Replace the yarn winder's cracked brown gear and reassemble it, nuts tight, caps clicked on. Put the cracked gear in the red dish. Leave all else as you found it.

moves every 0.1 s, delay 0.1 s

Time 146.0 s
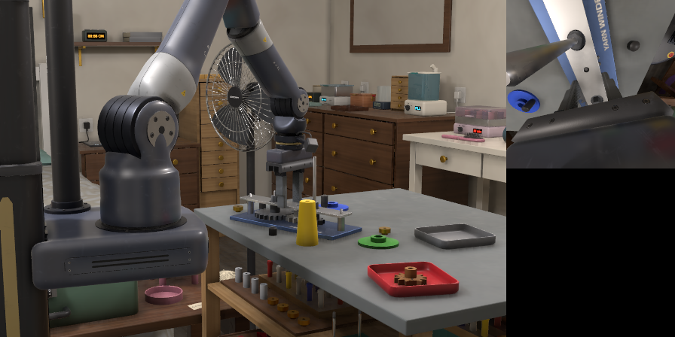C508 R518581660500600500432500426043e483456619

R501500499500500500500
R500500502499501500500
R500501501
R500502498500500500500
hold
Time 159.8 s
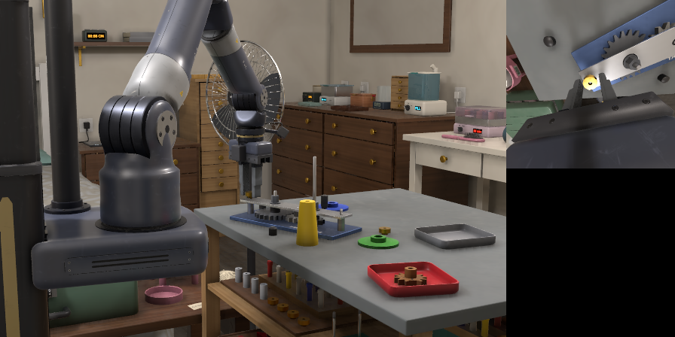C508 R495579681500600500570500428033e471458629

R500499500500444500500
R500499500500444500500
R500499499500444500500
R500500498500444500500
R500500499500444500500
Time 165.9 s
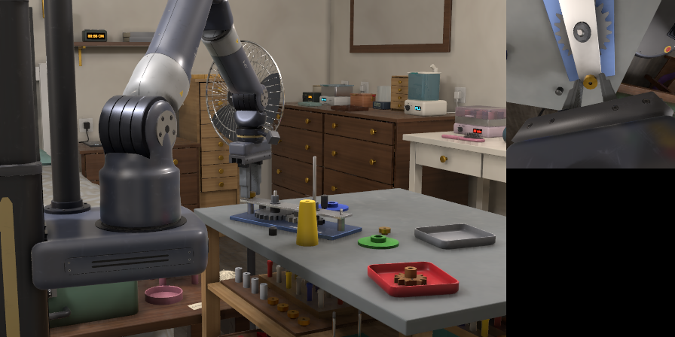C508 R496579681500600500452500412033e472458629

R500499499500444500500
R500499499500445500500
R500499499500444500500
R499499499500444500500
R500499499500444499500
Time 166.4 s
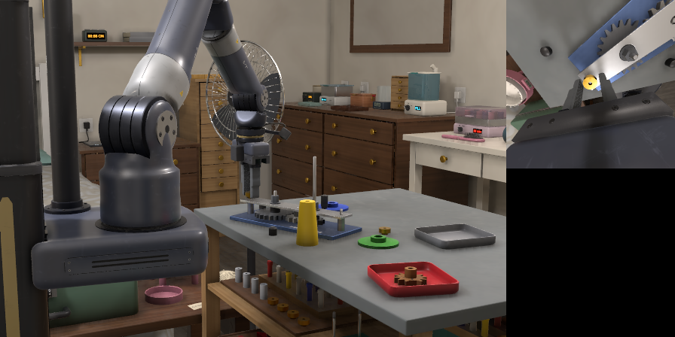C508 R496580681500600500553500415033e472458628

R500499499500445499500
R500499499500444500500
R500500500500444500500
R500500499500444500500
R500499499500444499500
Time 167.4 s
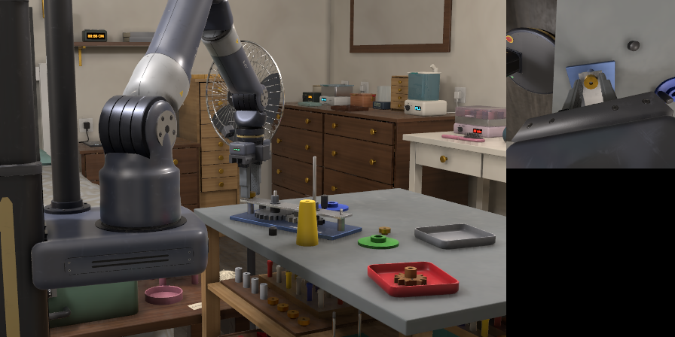C508 R495580681500600500546500589033e472458628

R500500499500444500500
R500499499500444500500
R500499499500457500467
R499499499500479500500
hold
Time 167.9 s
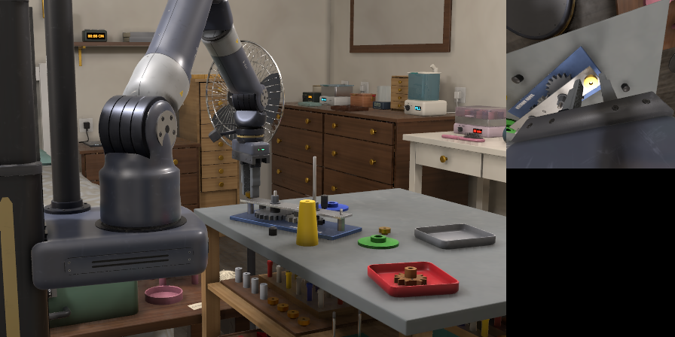C508 R496580681500600500451500587033e472458629

hold
hold
hold
R500500499500513500500
R500500499500535500500
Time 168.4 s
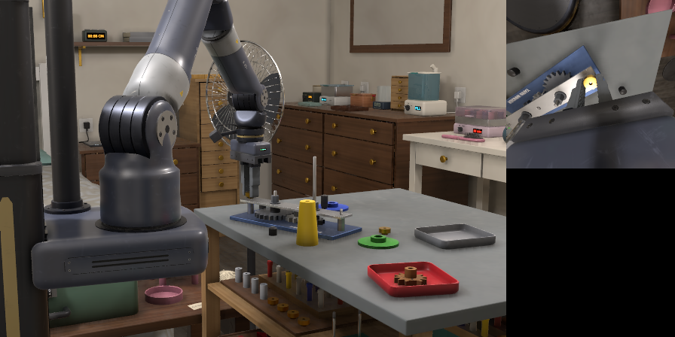C508 R495580681500600500449500586023e472458629

R500500499500550500500
R500500499500555500500
R500500499500556500500
R500500499501556500500
R500500499501556500500
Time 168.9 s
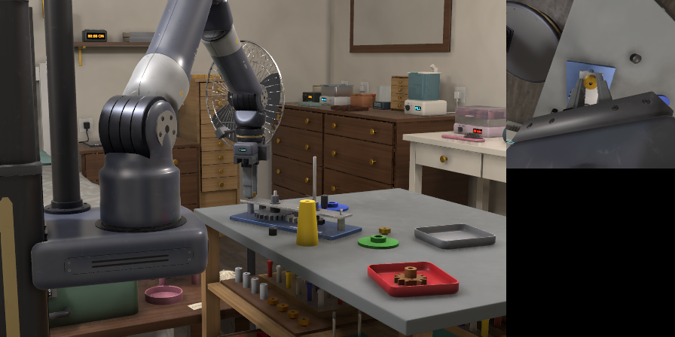C508 R495580681500600500540500592023e472458629

R500500499501557500500
R500500499501556500500
R500500499501556500500
R500500498501556500500
R500500498501556500500
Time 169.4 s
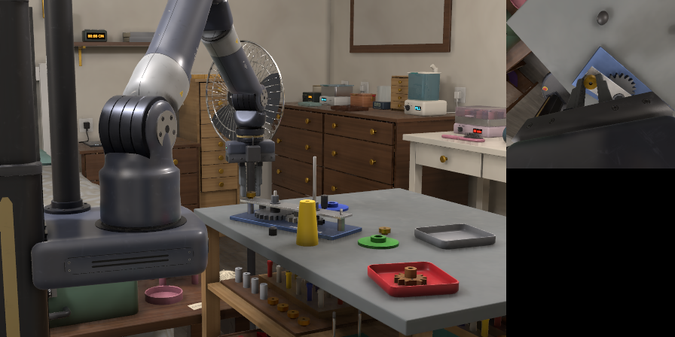C508 R496580681500600500600500509023e472458629

R500500498500555501500
R500500498500555501500
R500500498500556501500
R499500499501556501500
R499500499501556501500
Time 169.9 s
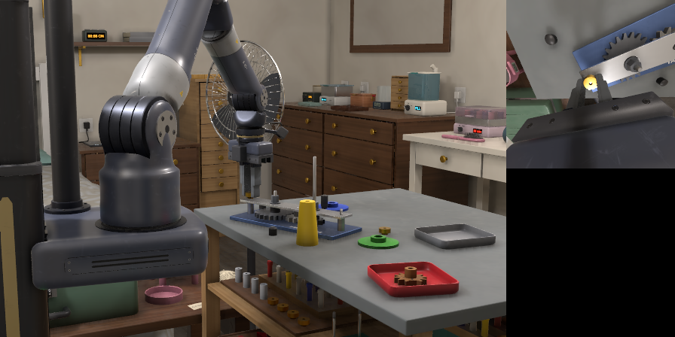C508 R496580681500600500557500418023e472458629

R499500499501556501500
R499500499501555501500
R499500499501556501500
R499500499501556500500
R500500499501556500500
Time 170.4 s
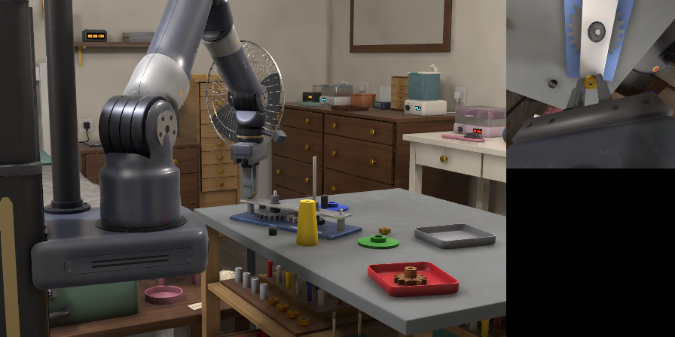C508 R496580681500600500457500410023e472458629

R500500499501556500500
R500500499501556500500
R500500499501557500500
R500500499501557500500
R500500499501544500500
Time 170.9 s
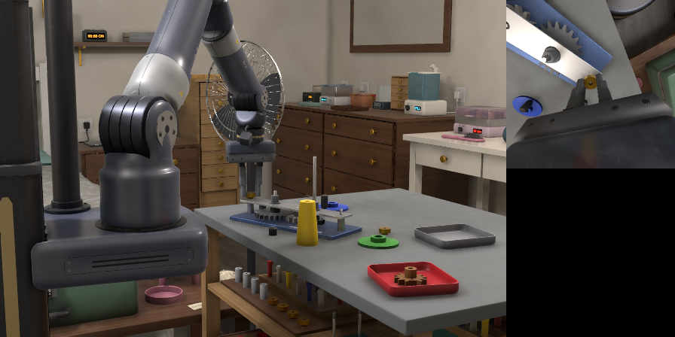C508 R496580681500600500400500494023e472458629

R500500499501520500500
hold
hold
R500499499500500500510
hold
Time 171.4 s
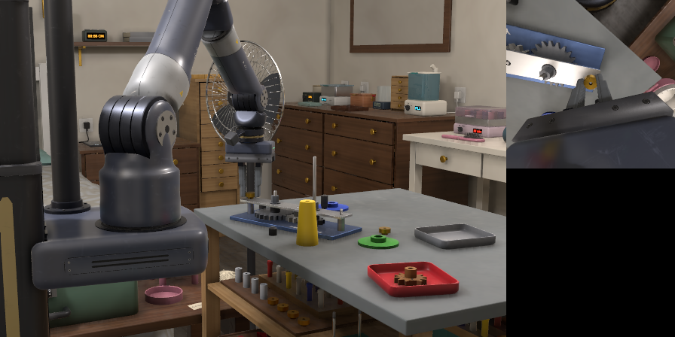C508 R496580681500600500403500522023e472458629

hold
hold
R500500500501496500500
R500500500500476500500
R500499499500455500500
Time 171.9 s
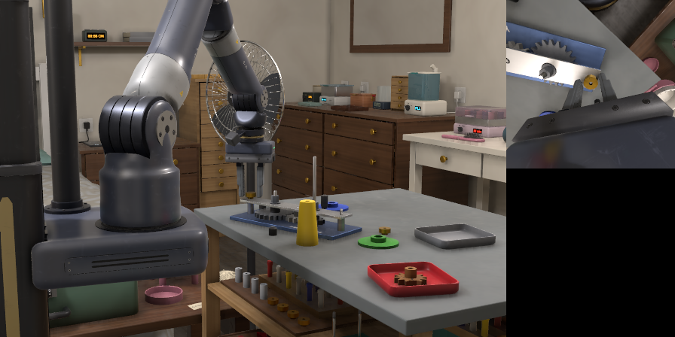C508 R496580681500600500401500516033e472458629

R499499499500445500500
R499499499500444500500
R500499499500444500500
R500499499500443500500
R500500499500443499500
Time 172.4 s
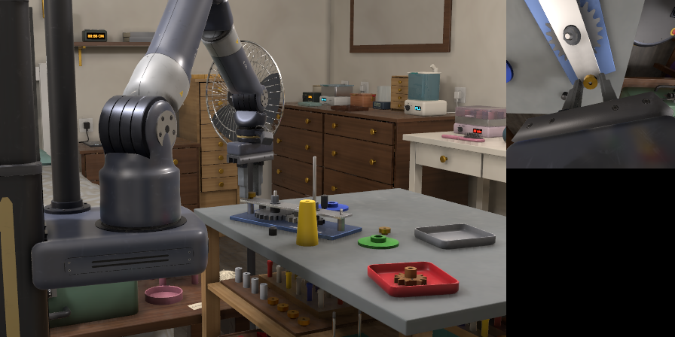C508 R496580681500600500436500423033e472458629

R500500499500444499500
R500499499500443500500
R500499499500444500500
R500499499500443500500
R500499499500443500500
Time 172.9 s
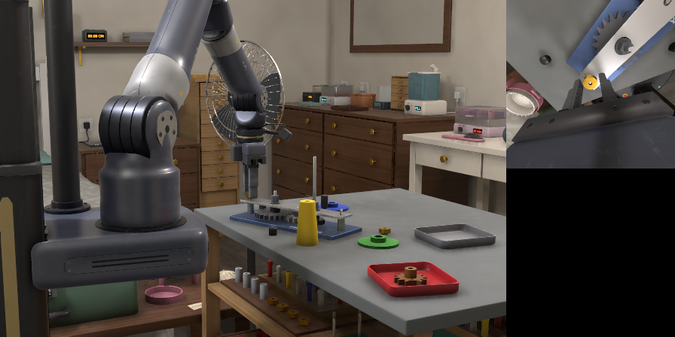C508 R496580681500600500537500407033e472458629

R500499499500444500500
R500500499500444500500
R500500499500444500500
R500499499500443499500
R499499499500444499500
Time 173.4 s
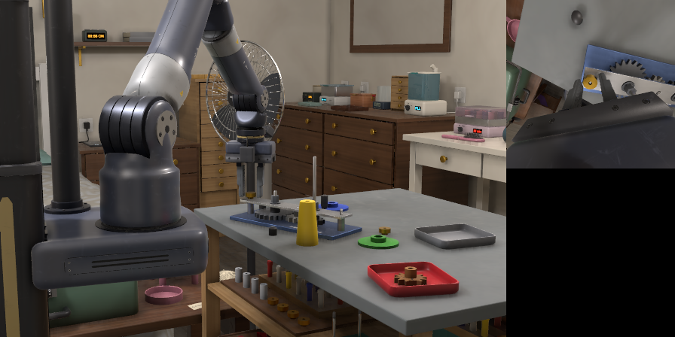C508 R496580681500600500599500487033e472458629

R499499499500443500500
R500499499500443500500
R500499500500443500500
R500500500500443499500
R500500499500448499467
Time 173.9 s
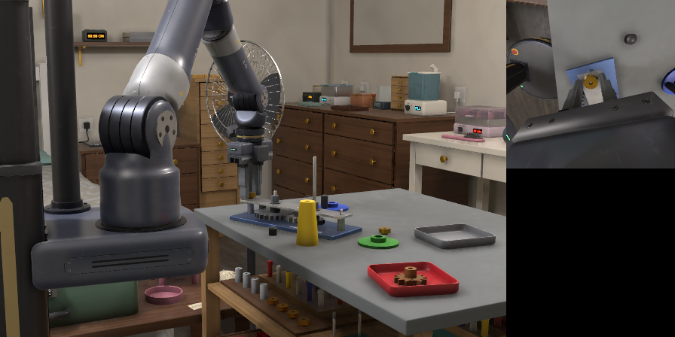C508 R495580681500600500558500581033e472458629

R500499498500467500500
R500499499
R500499499500498500500
R500499499500504500500
R500500499500524500500
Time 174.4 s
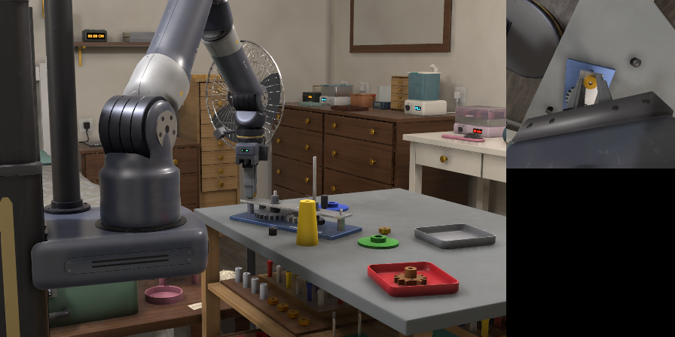C508 R496580681500600500522500597023e472458629

R500500499500545500500
R500500499500555500500
R500500499500556500500
R500500499500557500500
R500500499501557501500
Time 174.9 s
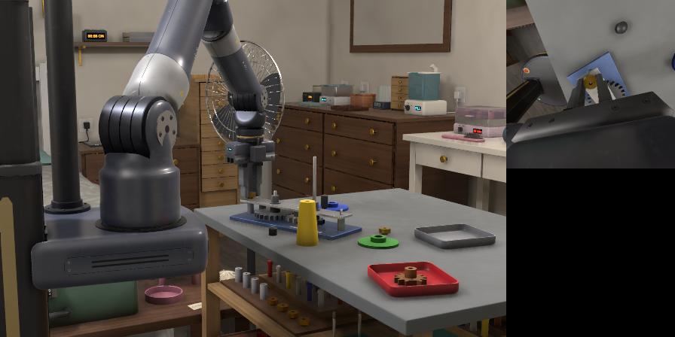C508 R496580681500600500589500545023e472458629

R500500499501557501500
R500500499500557500500
R500500499500557500500
R500500499500556501500
R500500499500557501500
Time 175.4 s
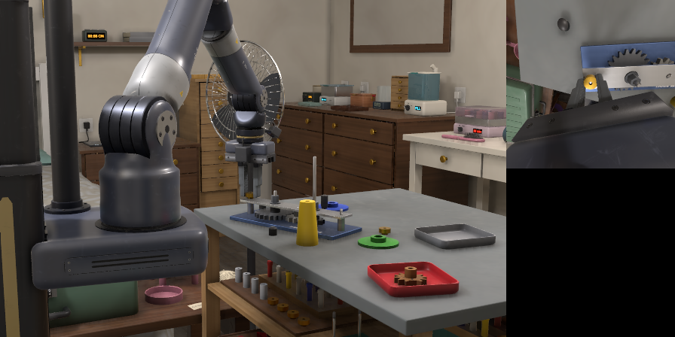C508 R496580681500600500582500443023e472458629

R500500499501557500500
R500500499501557500500
R500500499501556501500
R500500499501557501500
R500500499501556500500
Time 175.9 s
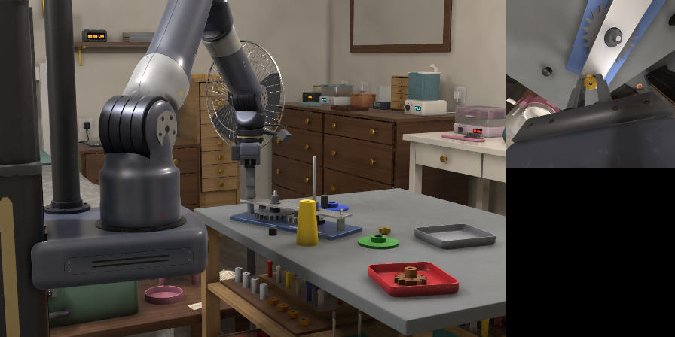C508 R495580681500600500489500401023e472458629

R500500499501556500500
R500500499501557500500
R500500499501557500500
R500500499501558500500
R500500499501557500500
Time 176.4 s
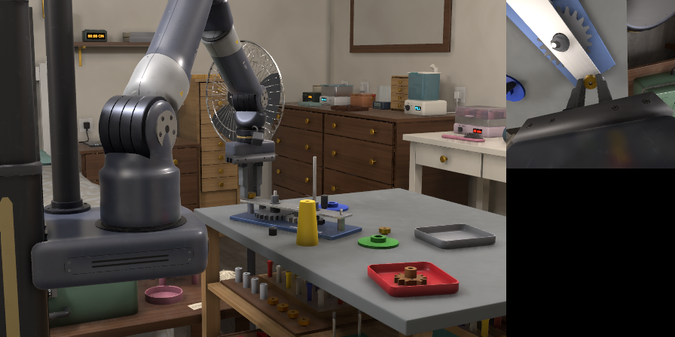C508 R496580681500600500407500462023e472458629

R500499499500552500500
R500499499500533500500
R500499499500512500500
hold
hold
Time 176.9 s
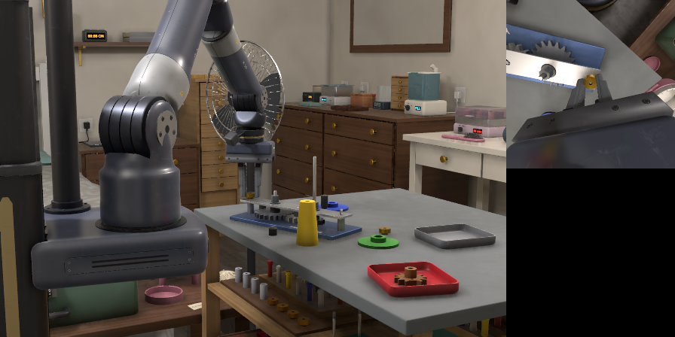C508 R496580681500600500403500522023e472458629

R500499499500500500510
hold
hold
hold
R500500499500496500500
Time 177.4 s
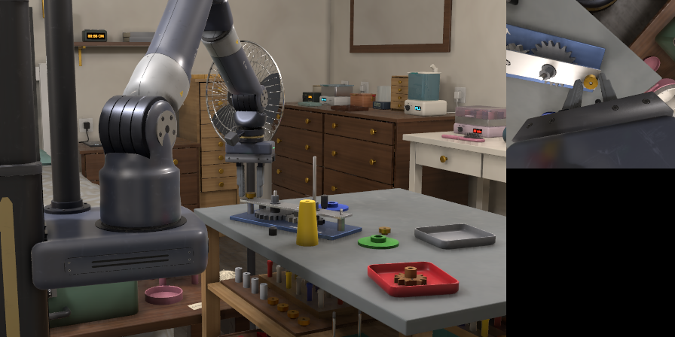C508 R496580681500600500403500522033e472458629

R499500499500476500500
R499499499500455500500
R500499499500445500500
R500499499500444500500
R500500499500444500500
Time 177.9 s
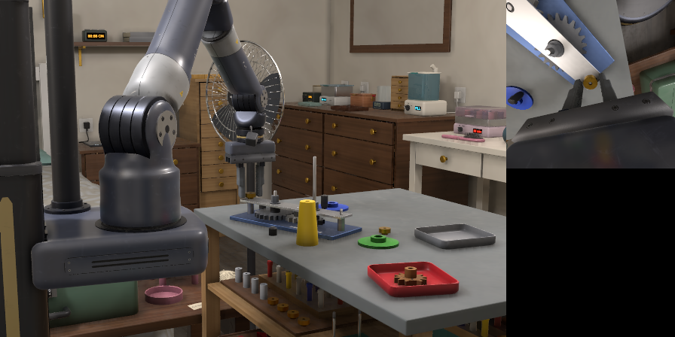C508 R495580681500600500410500457033e472458629

R500499499500443500500
R500499499500443500500
R500499499500443500500
R500500499500444500500
R500500499500445500500
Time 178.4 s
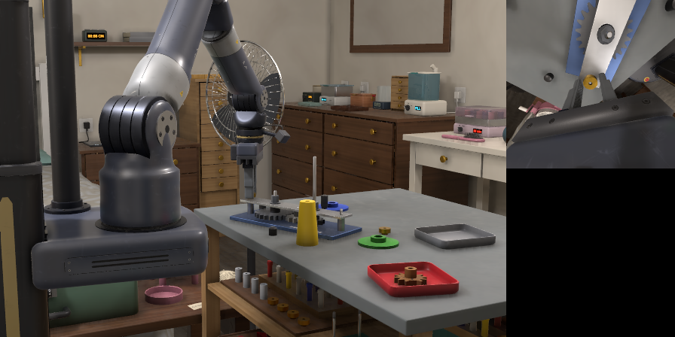C508 R496580681500600500495500400033e472458629

R500499499500443500500
R500499499500442500500
R500499499500443500500
R499500499500444500500
R499499499500444500500
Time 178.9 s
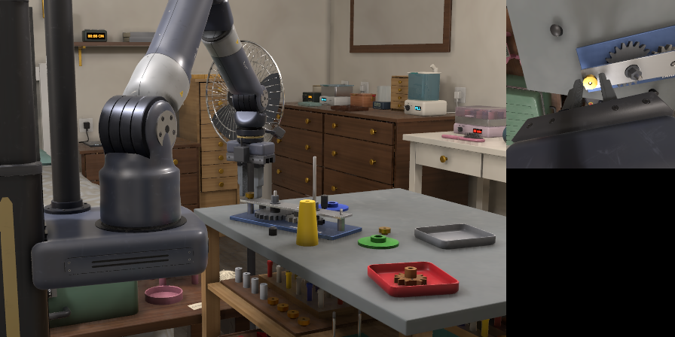C508 R496580681500600500585500447033e472458629

R500499499500443500500
R500499500500443499500
R500500499500443499500
R500500499500443500500
R500499499500444500500
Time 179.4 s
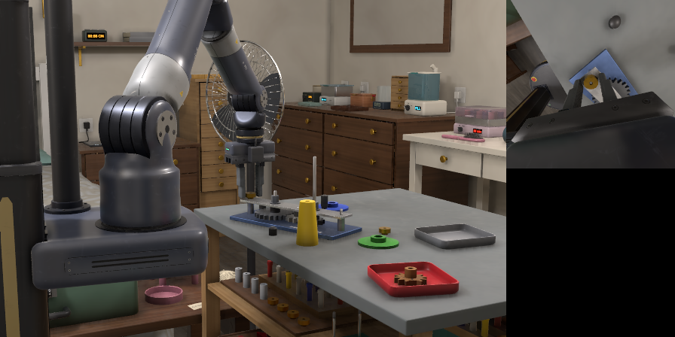C508 R495580681500600500587500549033e472458629

R500499499500443500500
R500499499500447500467
R500499499500467500500
hold
hold
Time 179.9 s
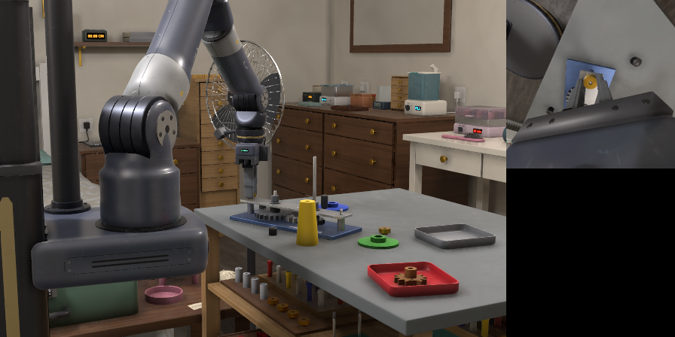C508 R496580681500600500522500597023e472458629

R499500499500504500500
R499500499500523500500
R499500499500544500500
R499500499500554500500
R499500499501556500500
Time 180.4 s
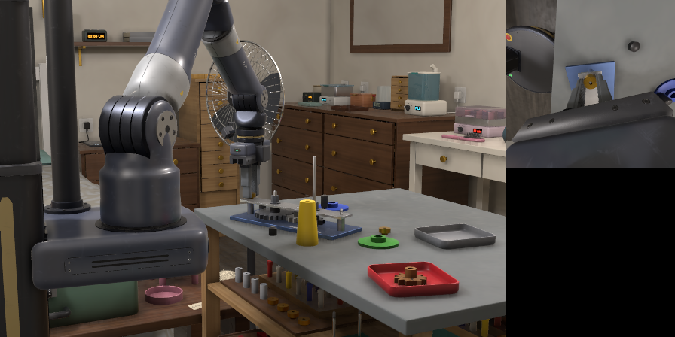C508 R496580681500600500562500578023e472458629

R500500499501555500500
R500500499500556500500
R500500499500556500500
R500500499501556500500
R500500499501556500500
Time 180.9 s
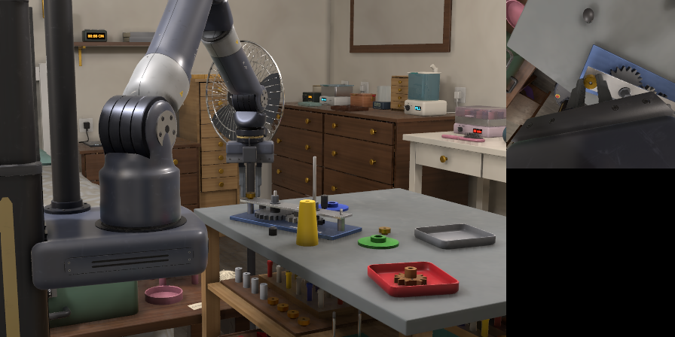C508 R496580681500600500599500486023e472458629

R500500499501556501500
R500500499501555501500
R500500499500555500500
R500500499500556500500
R500500499501556501500
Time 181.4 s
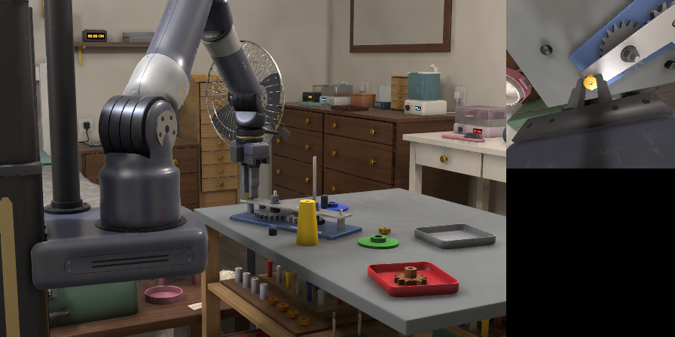C508 R495580681500600500537500407023e472458629

R500500499501556501500
R500500499501556500500
R500500499500555500500
R500500499500555500500
R500500499501556500500
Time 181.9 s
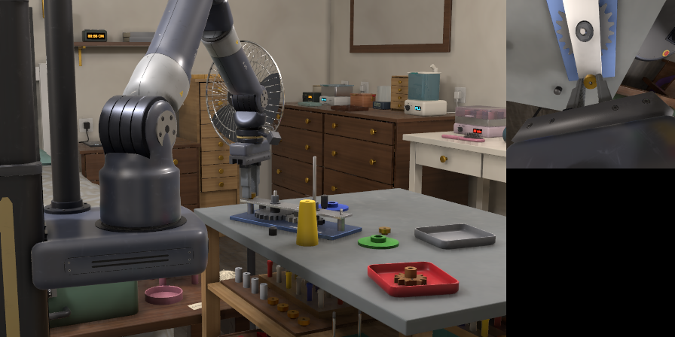C508 R495580681500600500438500422023e472458629

R500500499501552500500
R500500498500533500500
R500500498500513500500
hold
hold
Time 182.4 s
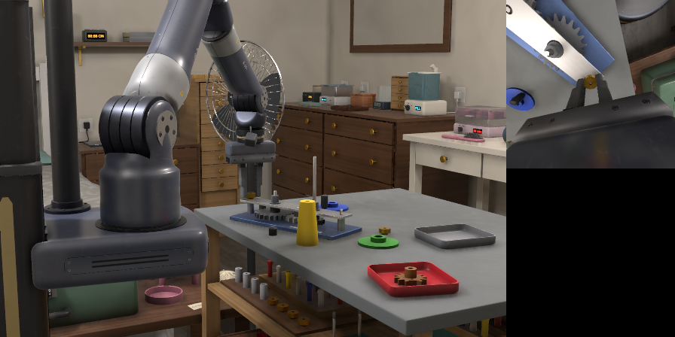C508 R496580681500600500405500469023e472458629

R500500499500502500517
hold
R500499499500502500500
hold
hold
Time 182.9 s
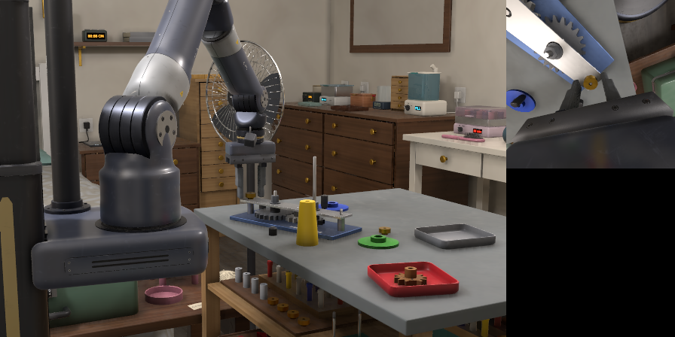C508 R496580680500600500404500471040e472458629

hold
R500493500
R501486500
R505483504500499500500
R513484507500495500500
R529485505500485500500
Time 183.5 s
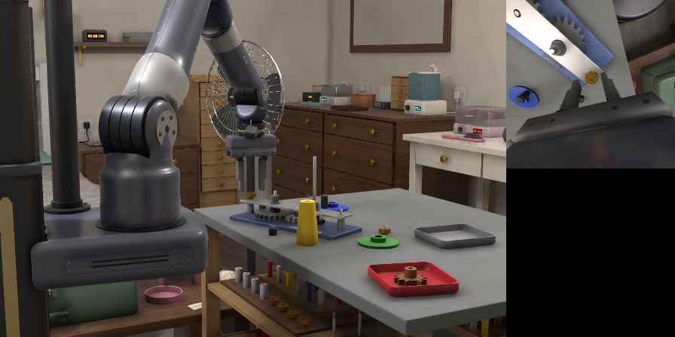C508 R496575681500600500404500471040e471457627

R544487500500473500500
R554491491500464500500
R557496483500458499500
R556500477500456499500
R555503474500455500500
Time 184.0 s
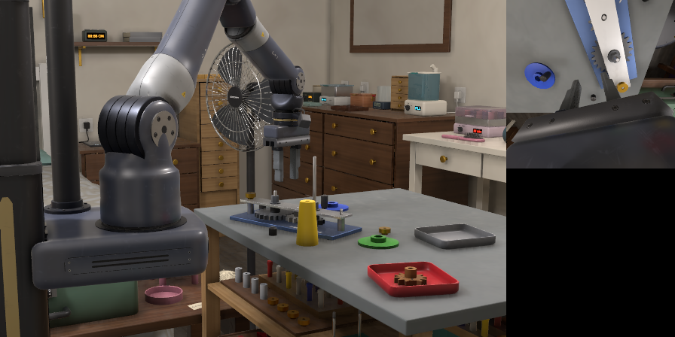C508 R520570680500600500432500427040e482459624

R552505472500456500500
R551507469500456499500
R550508466500455499500
R548510464500455499500
R544513461500456499500
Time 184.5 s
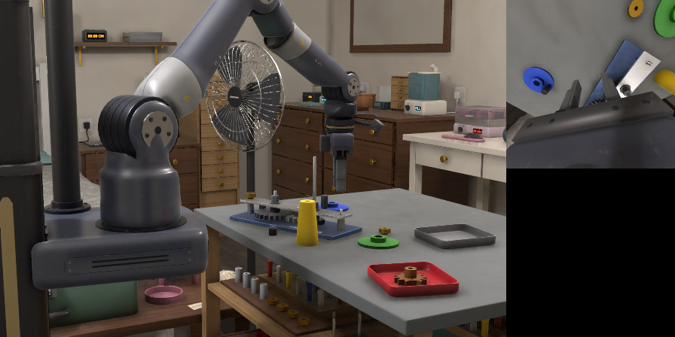C508 R549573664499600500509500400040e497465618

R540516459500457499500
R530518460500463499500
R520520462500471500500
R508516471500483500500
R499510482499493499500
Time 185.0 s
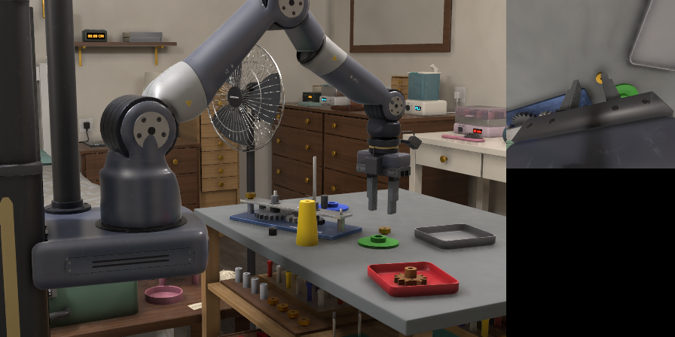C508 R568583643499600501573501431040e510472610

R497504492
hold
hold
hold
hold
hold
